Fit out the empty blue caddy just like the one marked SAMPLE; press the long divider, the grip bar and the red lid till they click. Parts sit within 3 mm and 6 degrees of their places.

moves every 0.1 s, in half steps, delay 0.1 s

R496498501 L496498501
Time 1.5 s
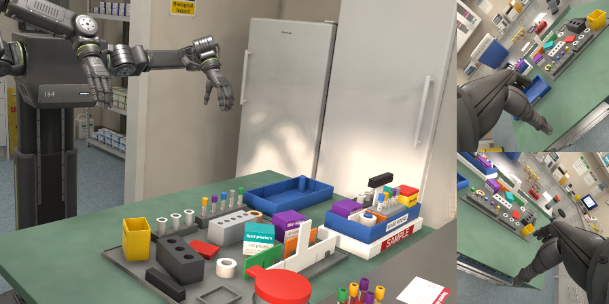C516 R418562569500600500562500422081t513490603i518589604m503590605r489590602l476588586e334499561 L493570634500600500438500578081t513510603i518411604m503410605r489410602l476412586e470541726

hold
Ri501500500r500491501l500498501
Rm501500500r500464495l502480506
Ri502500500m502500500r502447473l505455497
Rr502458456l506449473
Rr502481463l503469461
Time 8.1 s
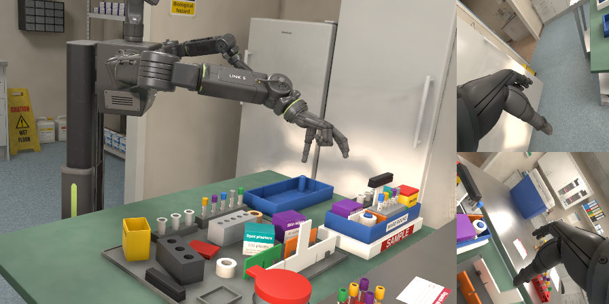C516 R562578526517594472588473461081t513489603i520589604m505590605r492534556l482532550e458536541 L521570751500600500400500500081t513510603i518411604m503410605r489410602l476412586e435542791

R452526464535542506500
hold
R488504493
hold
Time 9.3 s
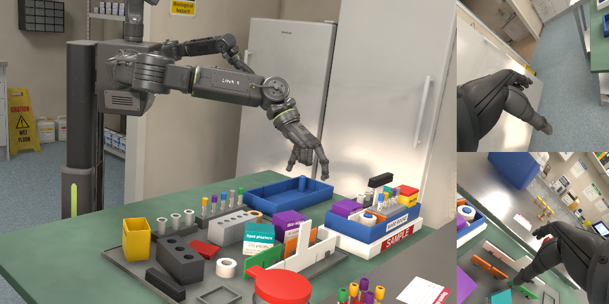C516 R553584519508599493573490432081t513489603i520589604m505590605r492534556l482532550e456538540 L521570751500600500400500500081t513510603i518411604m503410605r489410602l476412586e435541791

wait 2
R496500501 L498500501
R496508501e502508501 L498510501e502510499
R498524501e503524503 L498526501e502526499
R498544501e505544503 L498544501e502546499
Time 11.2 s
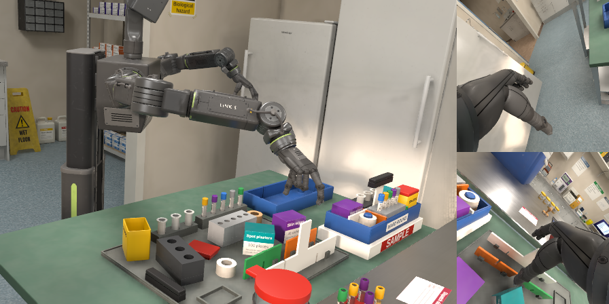C516 R552601519508599493573490432081t513492604i520584605m505587605r492534556l482532550e456552540 L521584751500600500400500500081t513510603i518411604m503410605r489410602l476412586e435556791

R498588501t500512500i500489500m500488500
R498574501500500500500t500511500i500489500m500488500
R496548501t500511500i500489500m500488500
R496526501t500511500i500489500m500488500
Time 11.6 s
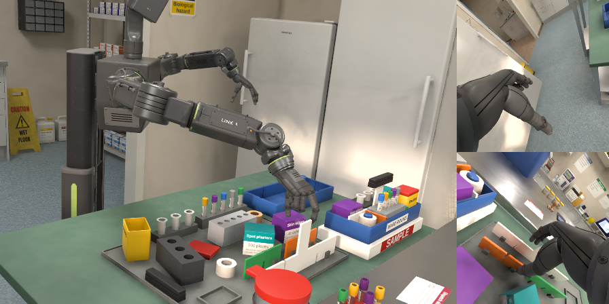C516 R553614519506600493572491432050t513507605i520568606m505571605r492534556l482532550e458556541 L521584751500600500400500500081t513510603i518411604m503410605r489410602l476412586e435556791

Rt500510500i500494500m500490500
Rt500508500i500496500m500495500
Rt500504500i500498500m500497500
Rt500502499i500497499m500498499
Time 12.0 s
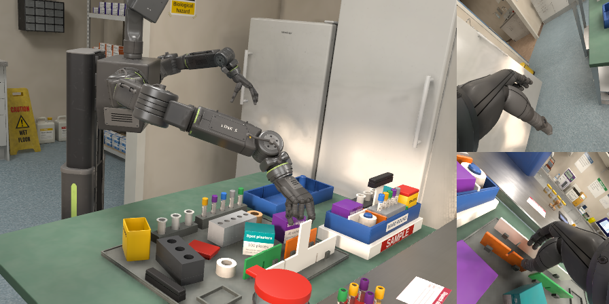C516 R552618519507600493573491432027t513519605i520558606m505558605r492534556l482532550e458557541 L521584751500600500400500500081t513510603i518411604m503410605r489410602l476412586e435556791

R498502501t500502500i500499500m500499500
R498520501t500501500
R496540501499500498500
R496554501
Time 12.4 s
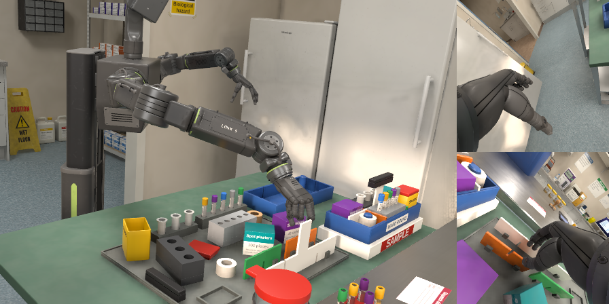C516 R552618519507600493573490432022t513522605i520556606m505557605r492534556l482532550e459557541 L521584751500600500400500500081t513510603i518411604m503410605r489410602l476412586e435556791

R496558501t500503500i500496500m500497500e514516506
R498550501t500505500i500494500m500495500e517510507
R498538501t500505500i500494500m500495500
R496524501t500505500i500494500m500495500
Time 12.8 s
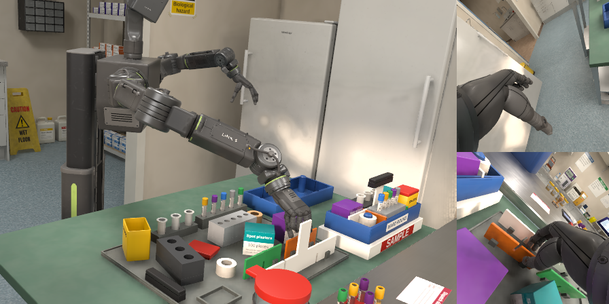C516 R552627519507599493573490432017t513524605i520553606m505555605r492534556l482532550e460560542 L521584751500600500400500500081t513510603i518411604m503410605r489410602l476412586e435555791

Rt500505500i500494500m500495500
Rt500505500i500493500m500495500
Rt500505500i500494500m500494500
Rt500505500i500497499m500494500
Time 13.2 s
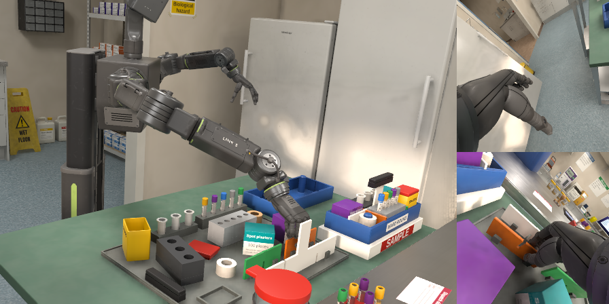C516 R552630519507599493573490432005t513530605i520546606m505548606r492534556l482532550e461560542 L521584751500600500400500500081t513510603i518411604m503410605r489410602l476412586e435555791

Rt500502499i499495498m500499499
R498500501t501517493i497489496m500494496r500500498l500501499
Rt504530484i495484493m499488492l500500498
Rt506538476i494479489m498484490r500500497
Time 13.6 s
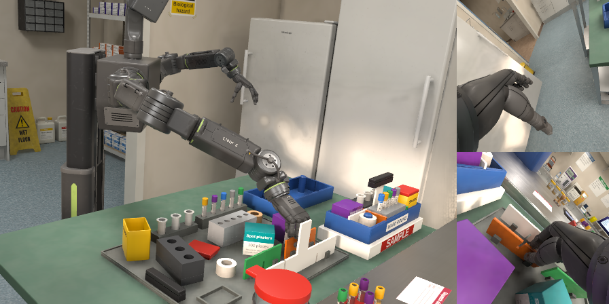C516 R552630519507599493572490432000t513532605i521543606m506544604r492534554l482533549e461560542 L521584751500600500400500500081t513510603i518411604m503410605r489410602l476412586e435555791

Rl501500498
Rt505537477i492478489m498484490r500500498l501501498
Rr500500498
R498494501i493478488r500500498l500500498
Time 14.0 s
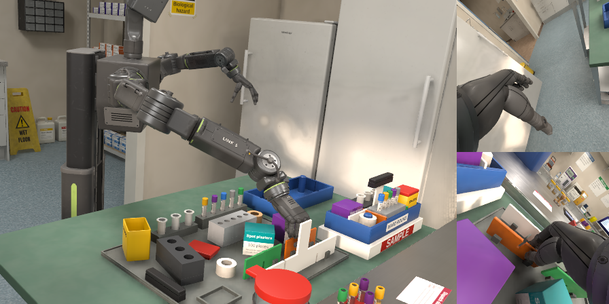C516 R552630519508599493573490432000t513533604i520544606m506544604r492534552l483533547e461560542 L521584751500600500400500500081t513510603i518411604m503410605r489410602l476412586e435555791

R498472501
R499442502r500500498l500500498
R500406506500496500500
R501384518500492500500
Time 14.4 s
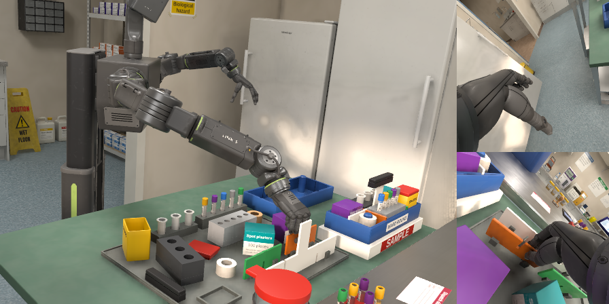C516 R552624519508599493573490432000t513533604i521543606m506544604r492534550l482533545e459558541 L521584751500600500400500500081t513510603i518411604m503410605r489410602l476412586e435555791

R507386546500480500500i493479489r500501498l500501499
R514404575500468500500
R522440600500458500500e501476502
R526470613500452500500
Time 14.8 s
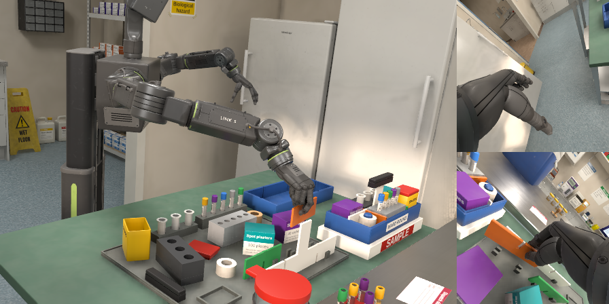C516 R554608528508599494581490442000t512533604i520543606m506544605r492535548l482534544e456554540 L521584751500600500400500500081t513510603i518411604m503410605r489410602l476412586e435555791

R527494619501450502500t507537477r500501499l500501499
R526506622501448502500
R527510624502448501500
R526512622502448499500
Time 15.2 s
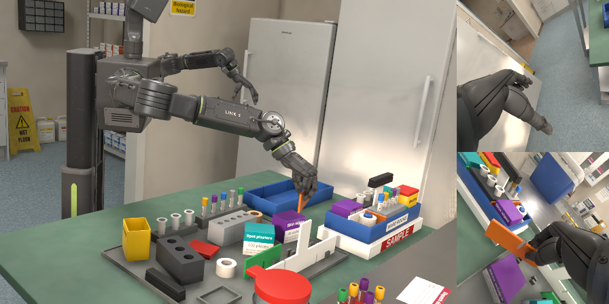C516 R558608544509600496592490463000t513533604i520543606m506544605r492536547l482535543e458553541 L521584751500600500400500500081t513510603i518411604m503410605r489410602l476412586e435556791

R526514622502448499500e540498521
R527514624500448500500e543498525
R527514624500448500500e551496531
R527514624500448500500e550496533
